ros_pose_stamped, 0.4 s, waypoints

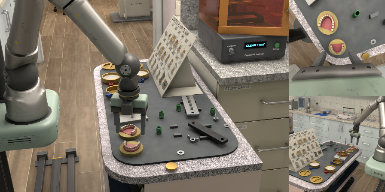R 389 -212 87, 0 0 -100, 95 -33 0, 72. Base. Camera 283 -1300 741, 13 89 -44, 99 -15 -3
pose: {position: {x: 0.3893, y: -0.2118, z: 0.0875}, orientation: {x: 0.814, y: 0.581, z: 0.000, w: 0.000}}
gripper: {position: 0.0722}
base: {forward: 0.0000, left: 0.0000, turn_left: 0.000}

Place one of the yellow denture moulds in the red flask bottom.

pose: {position: {x: 0.3893, y: -0.2125, z: 0.0422}, orientation: {x: 0.812, y: 0.583, z: 0.000, w: 0.000}}
base: {forward: 0.0000, left: -0.0001, turn_left: 0.000}
